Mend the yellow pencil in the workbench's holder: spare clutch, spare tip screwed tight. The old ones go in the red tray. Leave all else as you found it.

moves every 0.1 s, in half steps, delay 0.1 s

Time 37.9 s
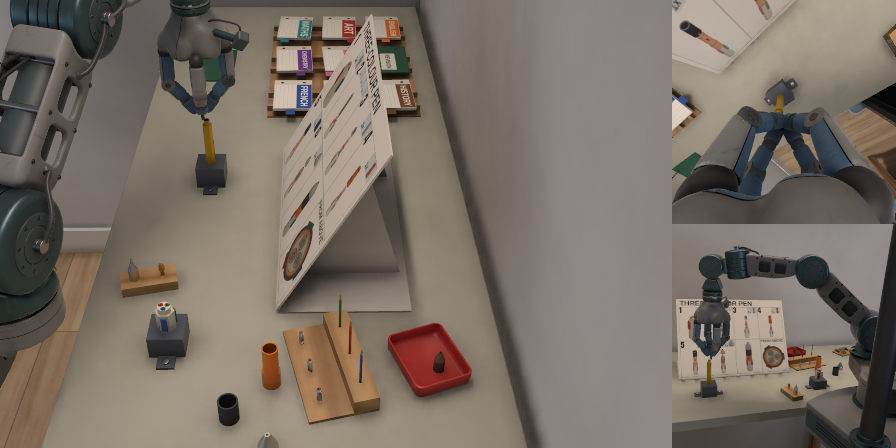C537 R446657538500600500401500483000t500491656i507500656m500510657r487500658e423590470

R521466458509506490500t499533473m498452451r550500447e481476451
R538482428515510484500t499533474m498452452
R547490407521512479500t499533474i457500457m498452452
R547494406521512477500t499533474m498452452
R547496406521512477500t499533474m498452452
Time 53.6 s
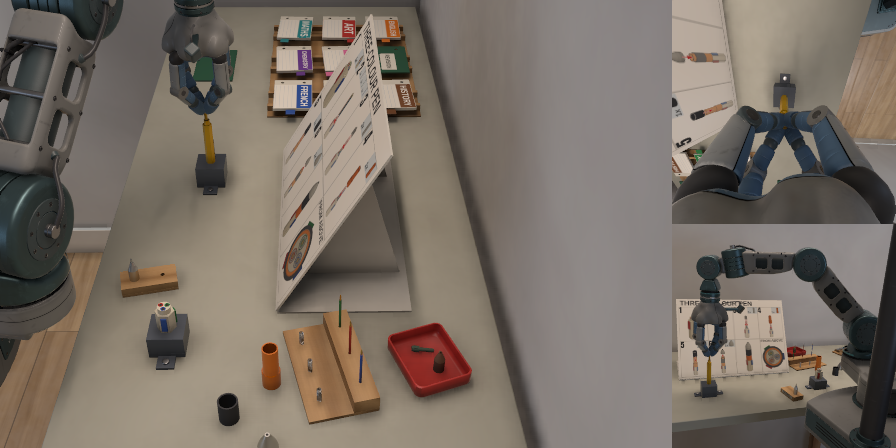C537 R447658540500600500430500572001t500491655i510500656m500512656r490500656e424585472

R501502498500594500500i454502452r546502450
R500504500500588500500i454502452m500452449r546502451e501506498
R500504500500554500500i454502452r546502451
R501502498500520500500i454502452r546502451
Rt500529479i454502452r546502451
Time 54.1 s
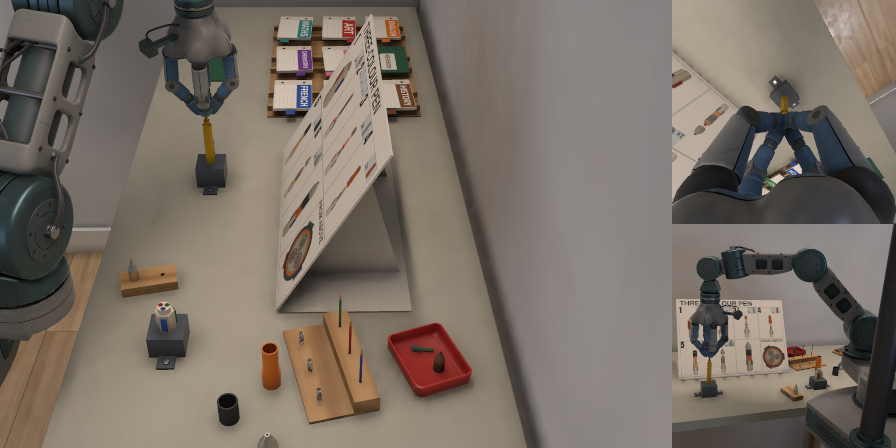C537 R447659539500600500491500600001t500491655i510500656m500512656r490500656e424585472

Ri454502452r546502451
R500502500i454502452r546502451
R500506500i454502452r546502451
R499510498i454502452r546502451
R499514498i454502452r546502450
R501514498i454502452r546502450
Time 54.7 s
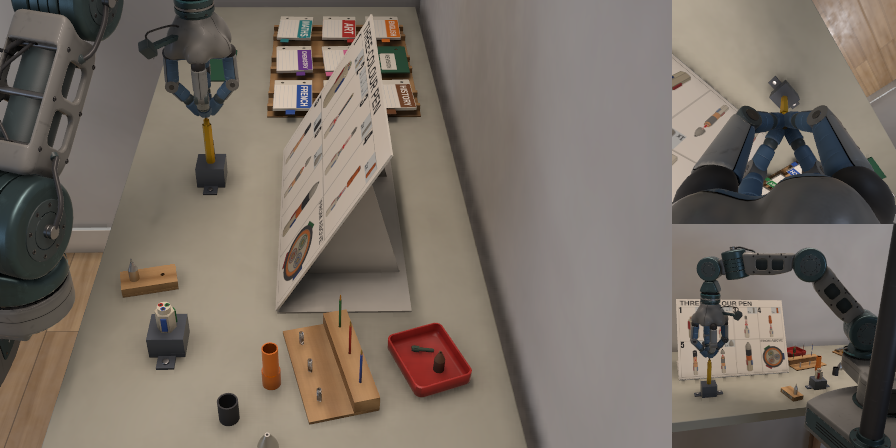C537 R447660539500600500491500600001t500491655i510500656m500511656r490500656e424585472

R501516498t500528479i454502452r546502450
R501518498i454502451r546502450
R501516498i454502451r546502450
R501516498i454502452r546502450
R501514498i454502452r547502450
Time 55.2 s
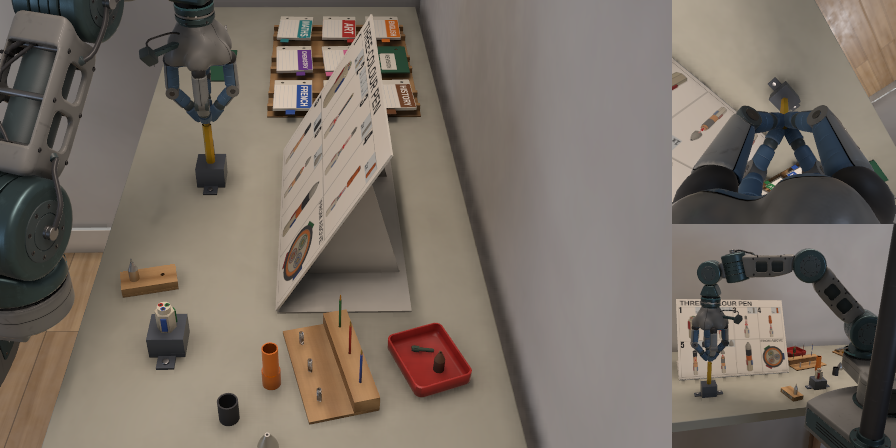C537 R447662539500600500491500600001t500491655i510500656m500511656r490500656e424586472

R501514498i454502452r547502450
R500512500i454502452r547502450
R501514498499500502500t500528480i454502452r546502450
R501514498i454502452r546502450
Ri454502452r546502450
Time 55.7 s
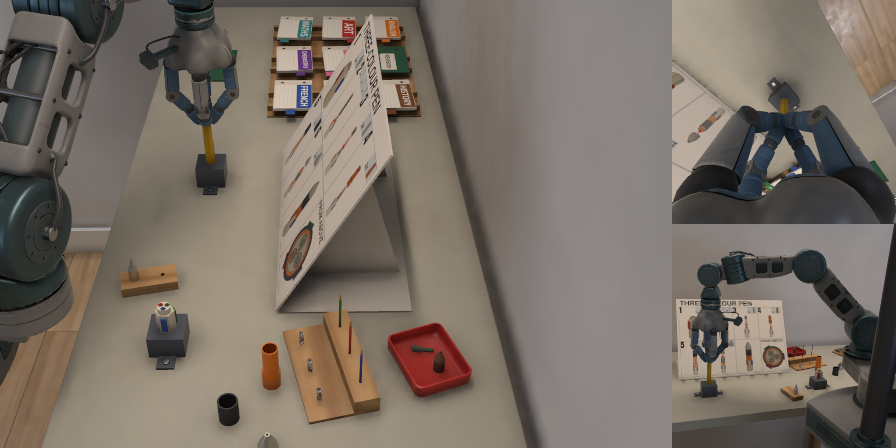C537 R447663539500600501491499600001t500491655i510500656m500511656r490500656e424586472

Ri454502452r546502451
Ri454502452r546502451
Ri454502452r546502451
R501508498i454502452r547502451
R501504498t500522486i461502466m500460465r539502465
R500504500t500508496i485501491m500484491r515501491
Rt500499500i501500500m500501500r499500500
Rt500497500i503500500m500503500r497500500
